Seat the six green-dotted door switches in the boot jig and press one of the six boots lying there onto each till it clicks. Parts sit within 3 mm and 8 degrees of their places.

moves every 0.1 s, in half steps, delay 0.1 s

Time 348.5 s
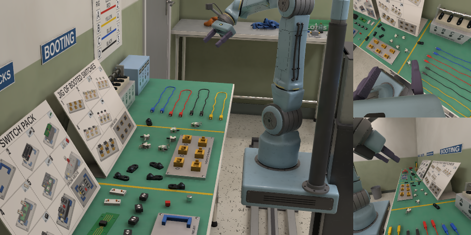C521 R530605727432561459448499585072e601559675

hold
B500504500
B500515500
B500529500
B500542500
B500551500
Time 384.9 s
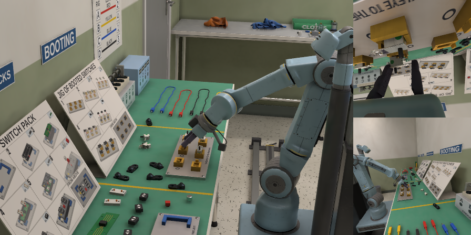C521 R510671632434575508486498401043e617599614

R497504498
R495508497
R495510497501500498500
R497510498
R497514498
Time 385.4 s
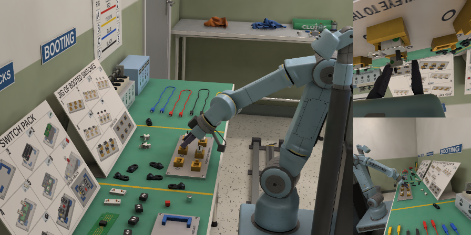C521 R509672632435575509486499401043e616599613

R498500499
hold
hold
hold
hold
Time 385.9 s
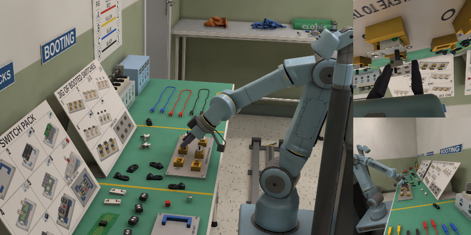C521 R509672632435575508486498401043e616599613

hold
R497502498
R497502498499498502500
R498496499
R500488500
R500490500
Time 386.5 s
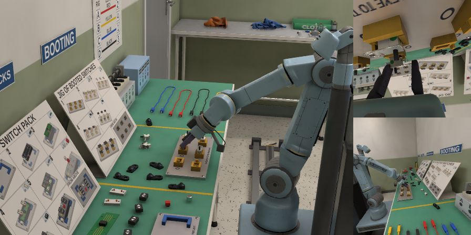C521 R509672631434575507486498401043e616598614

R500496500
hold
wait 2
R500504500
R500508500
R498510499
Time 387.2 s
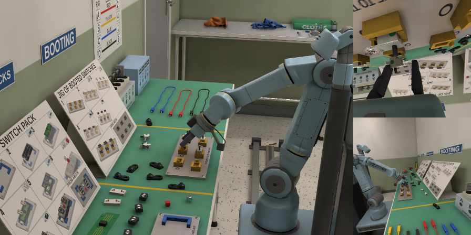C521 R509671631434575507486498401043e616598614

R500510500
R500510500
R500512500
R500512500
R500512500
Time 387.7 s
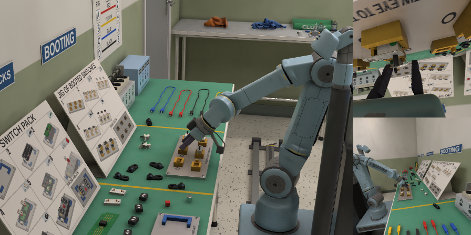C521 R509674631434575507486498401043e615598615

hold
hold
R500502500498500499513
hold
R500500500
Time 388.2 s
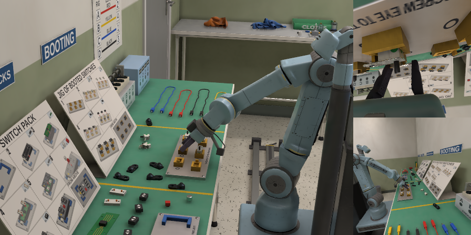C521 R509675631434575507487498401045e614598615

hold
hold
R499490494
R496480492501500498500
R480478511502494494500
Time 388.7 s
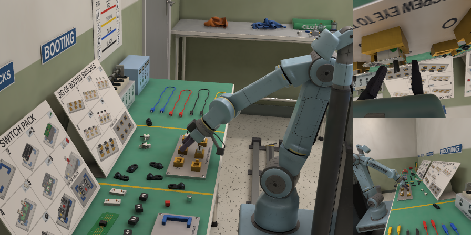C521 R509674631435575507486497401056e614598615

R461486536502488489500
R443496555502482487500
R431504565503476485500
R424510572504474483500
R424510572503474485500
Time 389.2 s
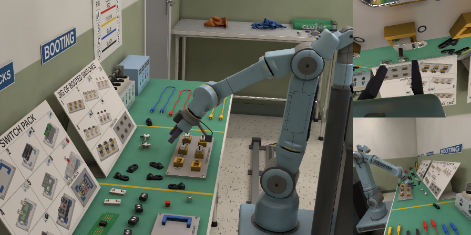C521 R497672641442581500500500400056e599595624

R431510569500476486500
R437512564501478488500
R449518553501482491500
R463518536500486493500
R482510519
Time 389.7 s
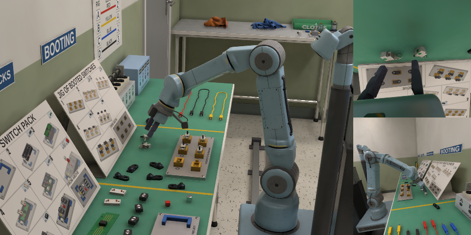C521 R479676659454588490521500402056e573597635

R494504505
hold
hold
R501510503
R498520506500498500500
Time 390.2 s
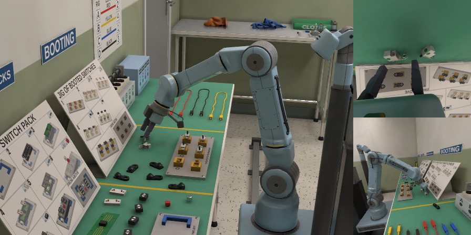C521 R477677661456589489524500403056e569598637

R498524506
R499522502
R500514500
hold
R500502500
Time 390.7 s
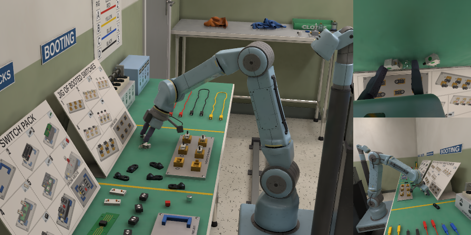C521 R477682662456589488525500403056e566599639

R500502500500500500460
R500500500500500500460
R500498500500500500460
R500500500500500500460
R500500500500500500490
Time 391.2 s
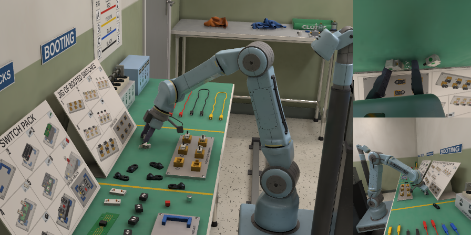C521 R477683662456589488525500403043e566599639

R500500500500500500490
R500500500500500500490
hold
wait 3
R507480497500506500500
R517462492499514497500
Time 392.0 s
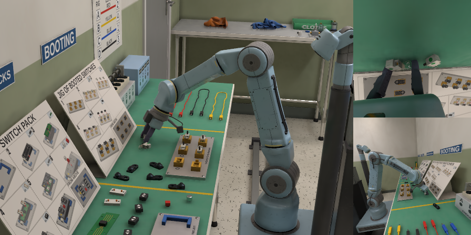C521 R477683662456589488525500403043e566599639

R536466486499530497500
R550484481499544497500
R554500479498546499500
R546516483498540499500
R530528489498526499500
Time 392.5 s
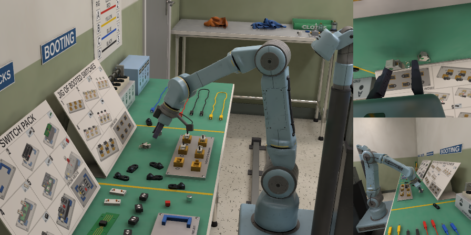C521 R487677658456590501495499400043e580596632

R515530493500514500500
R504522498
R501510498
R500504500
hold
